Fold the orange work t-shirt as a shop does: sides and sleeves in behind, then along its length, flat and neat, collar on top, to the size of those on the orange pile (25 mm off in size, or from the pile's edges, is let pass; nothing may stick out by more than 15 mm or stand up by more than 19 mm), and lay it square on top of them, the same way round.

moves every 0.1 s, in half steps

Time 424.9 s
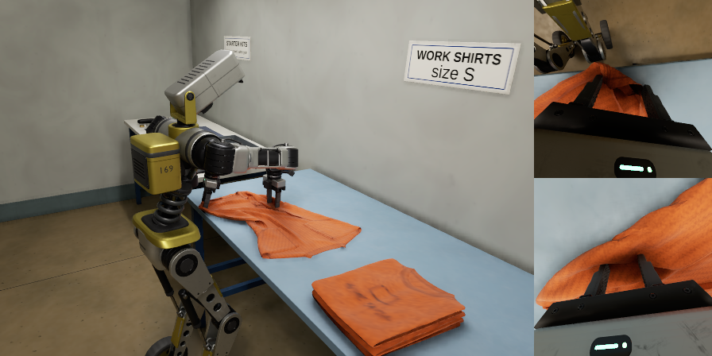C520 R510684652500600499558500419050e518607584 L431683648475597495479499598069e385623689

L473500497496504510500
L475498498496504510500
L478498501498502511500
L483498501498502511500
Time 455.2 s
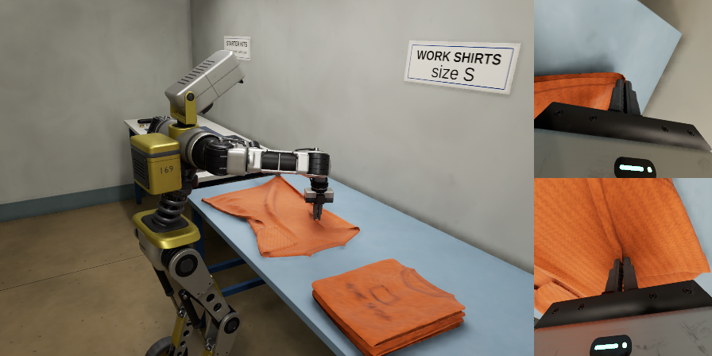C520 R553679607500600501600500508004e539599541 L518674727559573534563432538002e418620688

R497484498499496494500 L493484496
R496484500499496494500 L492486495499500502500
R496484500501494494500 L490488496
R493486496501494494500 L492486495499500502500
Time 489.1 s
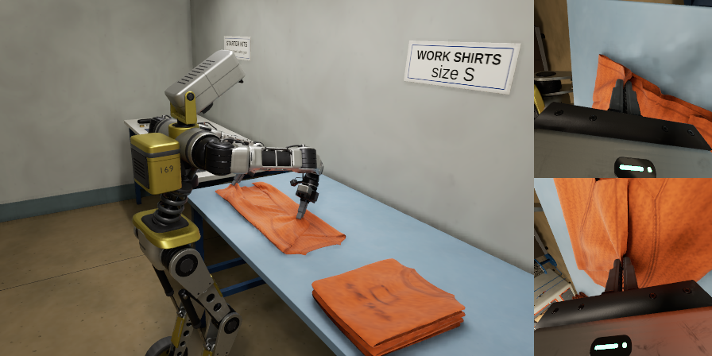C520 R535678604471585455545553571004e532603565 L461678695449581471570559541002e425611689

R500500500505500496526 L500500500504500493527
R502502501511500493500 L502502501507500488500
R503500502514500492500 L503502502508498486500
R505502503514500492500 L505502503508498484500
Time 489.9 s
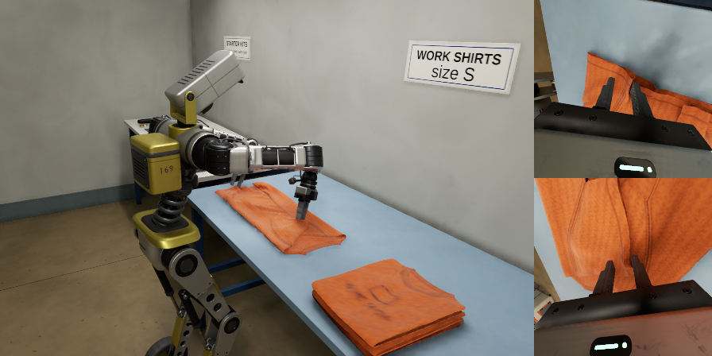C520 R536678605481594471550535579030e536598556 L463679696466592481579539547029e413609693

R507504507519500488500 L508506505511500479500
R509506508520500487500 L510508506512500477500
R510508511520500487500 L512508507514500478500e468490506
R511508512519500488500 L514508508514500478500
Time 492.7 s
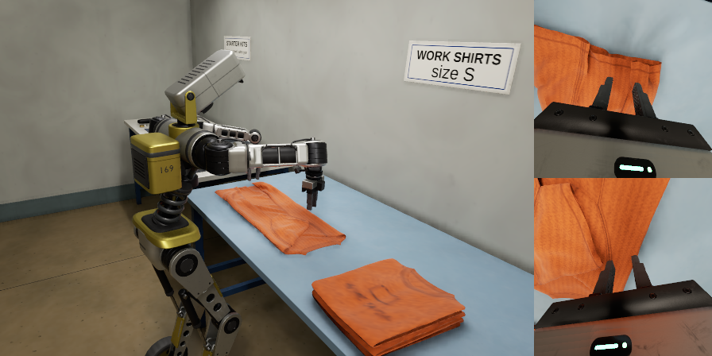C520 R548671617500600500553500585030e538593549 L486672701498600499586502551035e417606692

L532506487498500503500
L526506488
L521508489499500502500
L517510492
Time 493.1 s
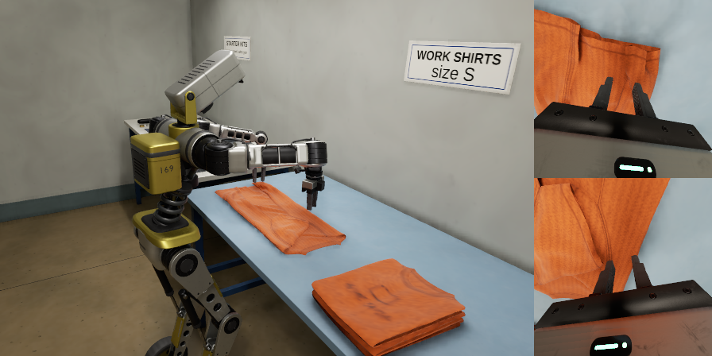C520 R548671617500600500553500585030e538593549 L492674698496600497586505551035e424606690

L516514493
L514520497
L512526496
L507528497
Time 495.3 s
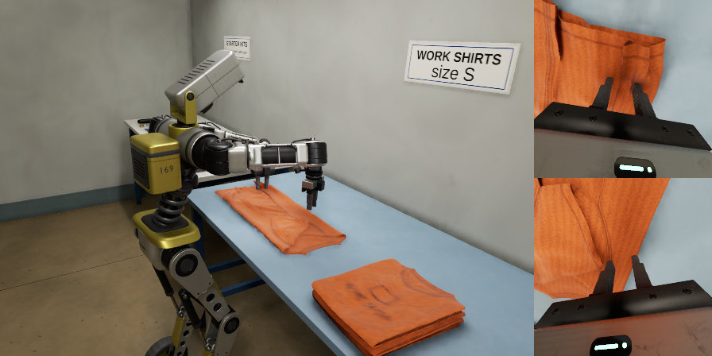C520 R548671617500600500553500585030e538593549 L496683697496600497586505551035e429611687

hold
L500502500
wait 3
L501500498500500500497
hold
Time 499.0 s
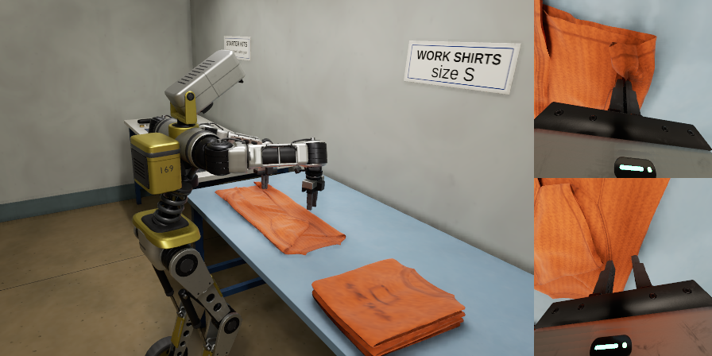C520 R548671617500600500553500585030e538593549 L499682699497600498586503551002e432611685

L503482502502502497500
L505484503504502498500
L505484503505500496500
L505484503504500493500
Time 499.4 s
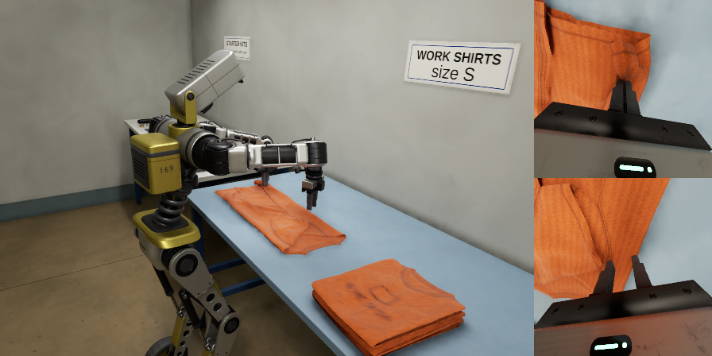C520 R548671617500600500553500585030e538593549 L500678699500600501586500550002e431609686

L505482503504500490500
L507482504505500489500
L510482504506500490500
L510482506506500490500
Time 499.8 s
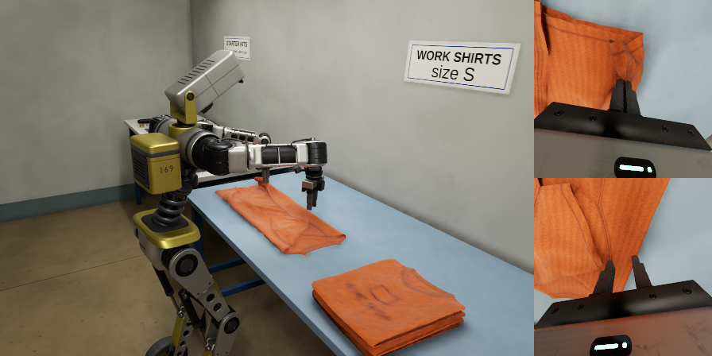C520 R548671617500600500553500585030e538593549 L502675700507600505586492550002e427608688

L508484505506500490500
L505490503
hold
hold
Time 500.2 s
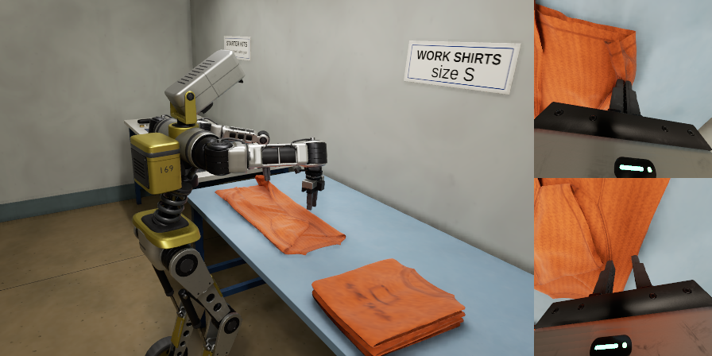C520 R548671617500600500553500585030e538593549 L503672701512599507586486550002e426607689

hold
L500500500
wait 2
L497500498503500495500
L490502496506500490500
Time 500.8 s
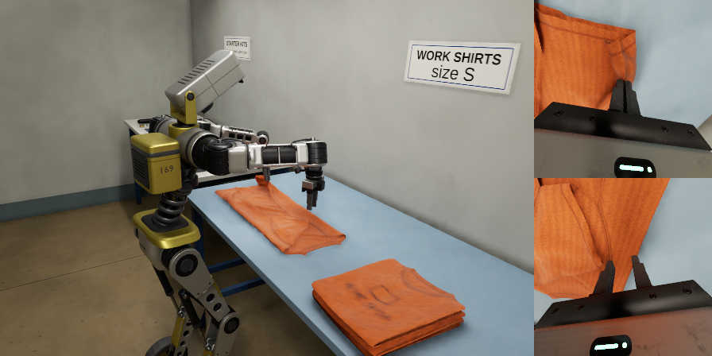C520 R548671617500600500553500585030e538593549 L503672700514599509585483549002e425607689

L486504496506500487500
L489504495505500489500
L490506494505500489500
L490508494506500490500
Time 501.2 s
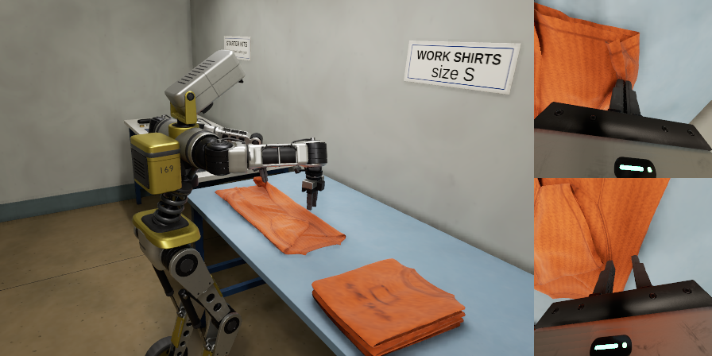C520 R548671617500600500553500585030e538593549 L500674699523597513583474549002e417608692

L490508494506498490500
L490510494506500490500
L490516494506500490500
L490518494505500489500
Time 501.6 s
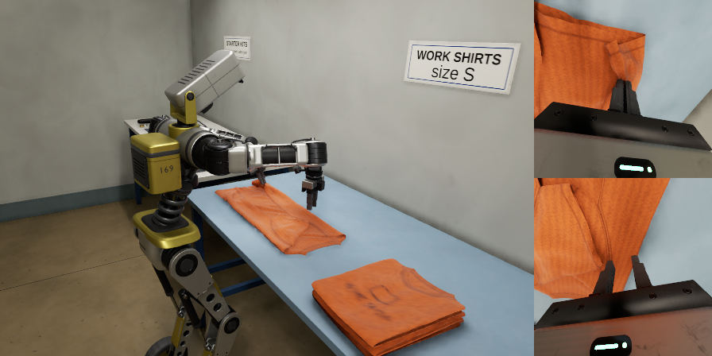C520 R548671617500600500553500585030e538593549 L498676698530594518581465548002e412609693

L492520495505500489500
L492522495506500490500e480506502
L496514495e490502501
L498504499e497498501
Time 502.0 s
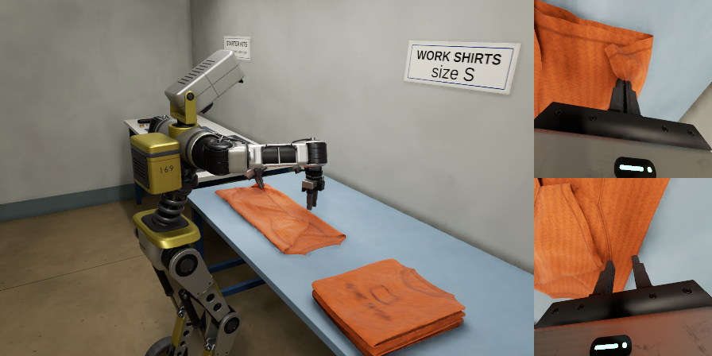C520 R548671617500600500553500585030e538593549 L496680697535591521579459546002e408611693

hold
hold
L497500501497500505522
L494500499494500510500
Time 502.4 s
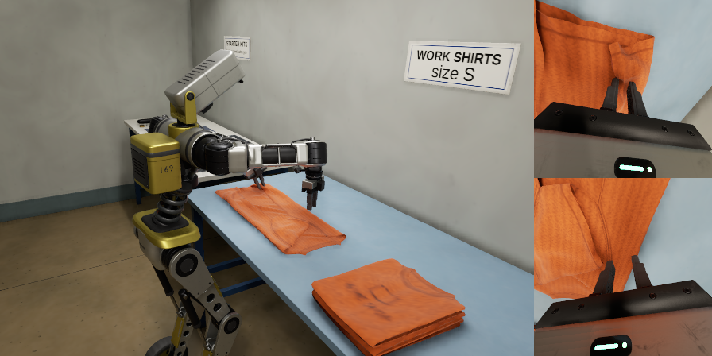C520 R548671617500600500553500585030e538593549 L496680697533593519580462547024e408611693

L494500499493500512500
L495502497493500512500
L493502496493500512500
L492504497494500513500
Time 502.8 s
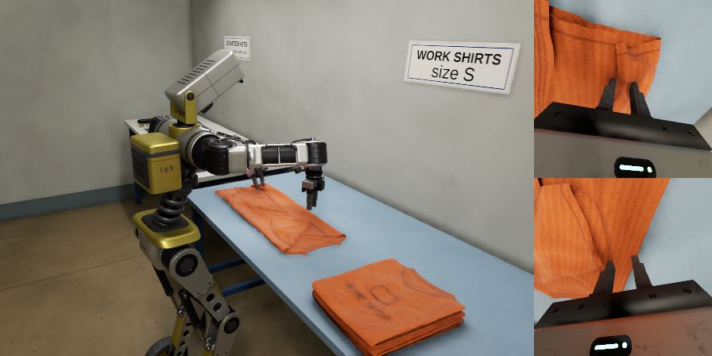C520 R548671617500600500553500585030e538593549 L494680696524596514583472549024e411610693

L492504497493500515500
L492506495490500515500
L490506496490500515500
L489506495490500515500
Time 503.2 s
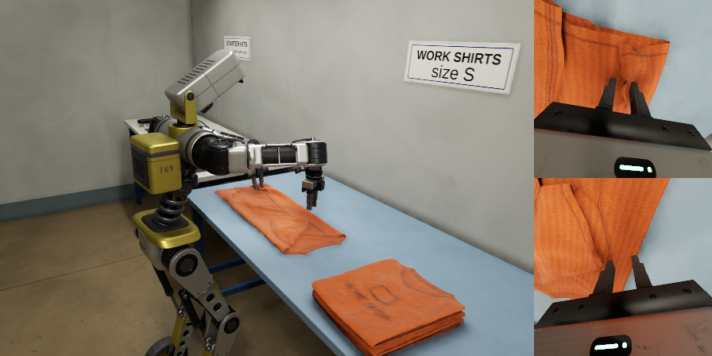C520 R548671617500600500553500585030e538593549 L492681695513599507585485550024e415610692

L487504494490500515500
L487504494492500514500
L485502493494500510500
L483502494496500507500
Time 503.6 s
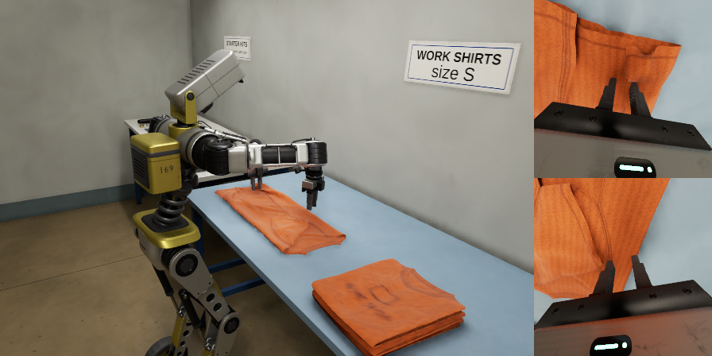C520 R548671617500600500553500585030e538593549 L489682694504600502586496551024e417610691

L479502492497500505500
L479502492500500504500
L481500493500500504500
L483500494498500503500
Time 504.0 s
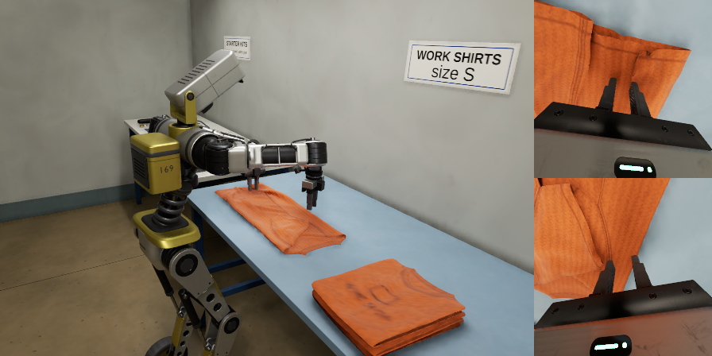C520 R548671617500600500553500585030e538593549 L485682692501600501586499551024e415610692

L484494495
L486488496
L489476498
L491468499
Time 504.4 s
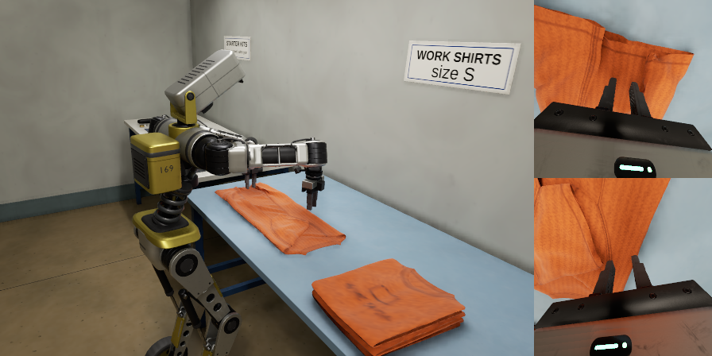C520 R548671617500600500553500585030e538593549 L482678692501600500586499551024e412609693

L493460500
L493460500499500502500e491474506
L496474500e495482504
L498492499
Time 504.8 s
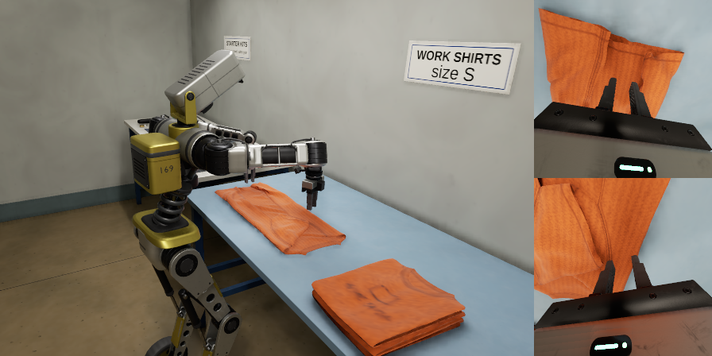C520 R548671617500600500553500585030e538593549 L481672692500600500586500551024e410605694

hold
hold
R501496503500516500516 L496496500500492500522
R502490508500530500500 L490492501500486500500
R503488511500534500500 L487490501500482500500
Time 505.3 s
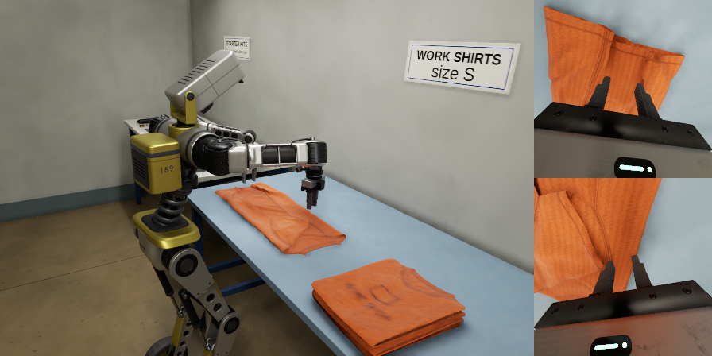C520 R549670617500600500563500578030e538592550 L480671692500600500583500555046e409604694

R504490509500534500500 L487490501500482500500
R504490509500536500500 L488490500500482500500
R504490509500536500500 L487490499500482500500
R502490508500536500500 L486490500500482500500
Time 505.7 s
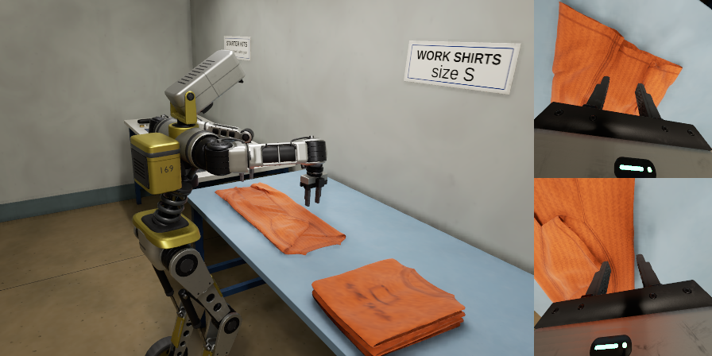C520 R549667619500600500581500558046e537592551 L477669692500600500575500566046e406604695

R504490509500536500500 L487490501500482500500
R503490511500534500500 L487492501500482500500
R503492511500534500500 L488492500500482500500
R504492509501534498500 L487492499500482500500
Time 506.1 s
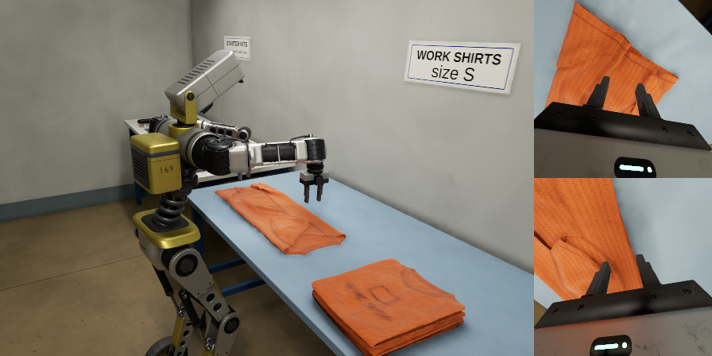C520 R550665622500600500594500535046e537591553 L474667692500600500565500576046e403603695

R505492510501536498500 L487492499500482500500
R504492509500536500500 L487492499500482500500
R503492511500534500500 L488494500499482502500
R503492511500534500500 L488494500499482502500
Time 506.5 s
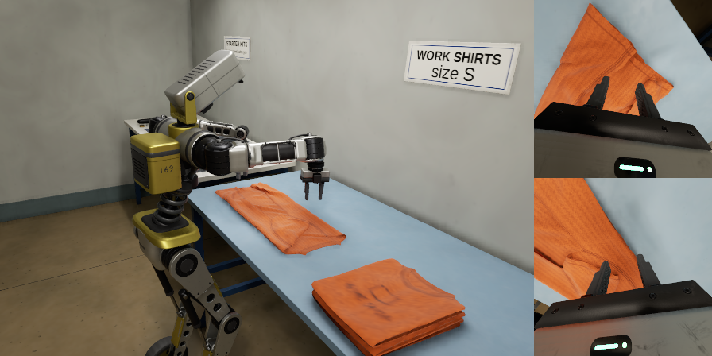C520 R551664624500600500600500508046e536590555 L471665692500600500554500584046e400602696

R504494509500534500500 L487494499500482500500
R505496510500536500500 L487494499500482500500
R505496510500536500500 L487494499500482500500
R503496511500534500500 L487494499500482500500
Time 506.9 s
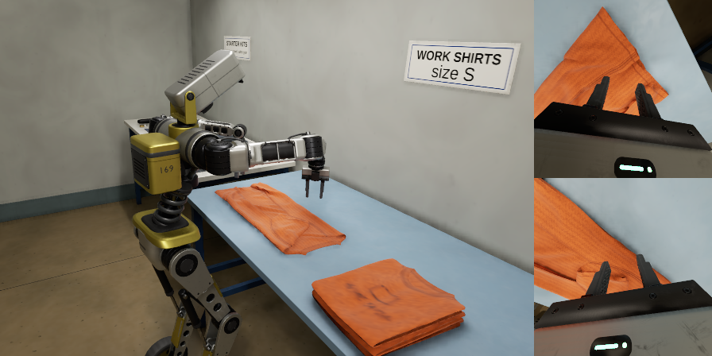C520 R552662626500600500598500481046e535590558 L469664691500600500541500591046e397602696

R504496509500534500500 L487494499500482500500
R504496509500534500500e494488513 L487496499500480500500
R505496510499534497500e494490517 L487496499500478500500
R504496512499534497500 L487496499497476501500
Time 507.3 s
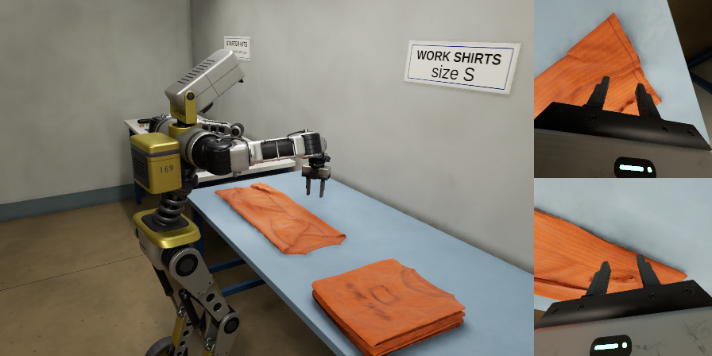C520 R553661628501600500590499456046e534588561 L466663691500600500527500596046e394601696

R504496512501534498500 L487496499497476501500
R504496512501534498500 L487496499500478500500e486490500
R505496510499536497500 L488496497500478500500
R504496509499536497500 L488494497498478499500
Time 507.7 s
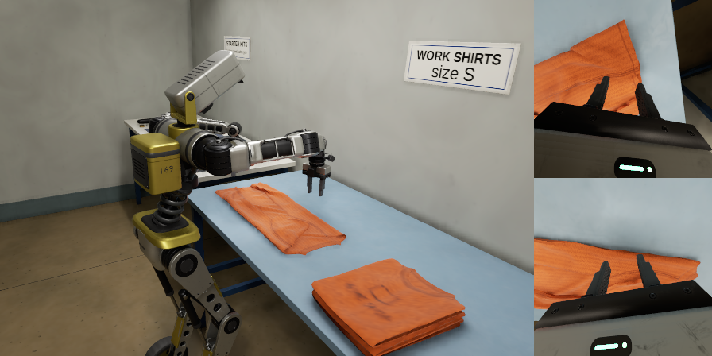C520 R553661631502600500575498434046e533589564 L463662691500600499510501600046e391600696

R505496510499534497500 L487496499497478501500
R505498510499534497500 L485496498497478501500
R504500512499534497500 L485496498500478500500
R504498512499534497500 L487496499500476500500
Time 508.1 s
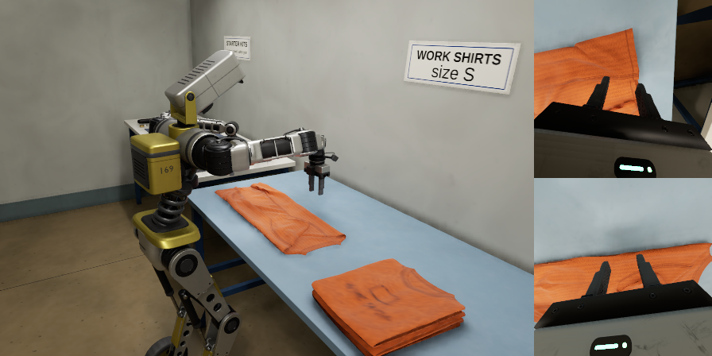C520 R554660633504600498555497417046e531589567 L460661690501600498492502600046e387600695

R504496512502534497500 L488496497498476499500
R504498512502534497500 L486498496498478499500
R505498510499534497500 L486498496499478502500
R504498512499534497500 L488496497499478502500
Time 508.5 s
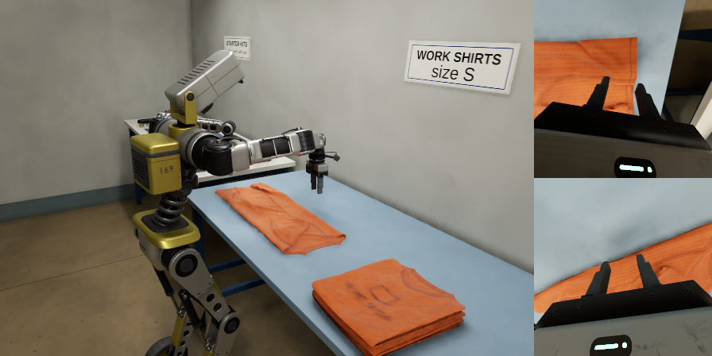C520 R555659636505600498531496405046e530589571 L457660690501600498475503597046e384600695

R504500512499534497500 L487496499498478499500
R504500512501534498500 L485498498498478499500
R504498512501534498500 L486498496498478499500
R504500512499534497500 L486498496500476500500
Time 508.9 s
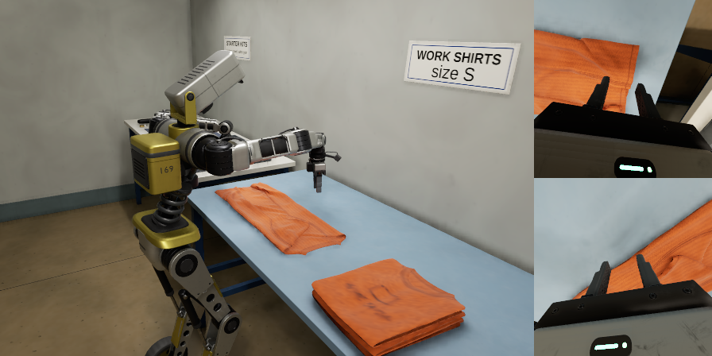C520 R556659639506600496505496400046e527590575 L454659689502600497459504591046e381599694

R505500510499532497500 L488500497499478502500
R503500507500520500500 L491500499497488501500
R502500501500508500500
L500500500500500500500
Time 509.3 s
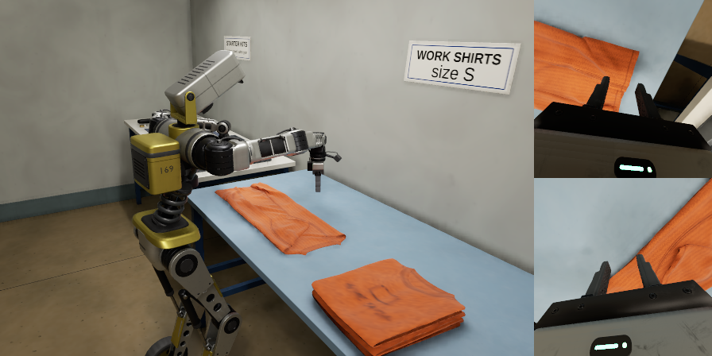C520 R557659640506600495489496401046e525591578 L452659689502600496449505586046e379599694

hold
L503500499
R501500503 L503500499 B500500502
R499500506500498500500 L506500499 B500500505
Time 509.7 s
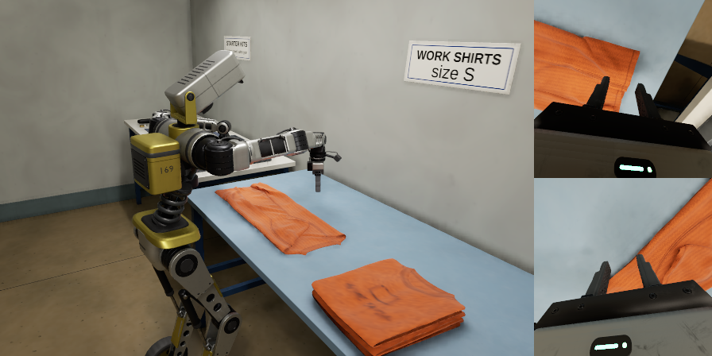C520 R557659640506600495489496401046e525591578 L452659689502600496449504586046e379599694

R494500510 L508500498500502500500 B500500509
R491500513500496500500 L511500498500504500500 B500500513
R490500515 L514500497 B500500516
R491500513500498500500 L517500497501504498500 B500500518
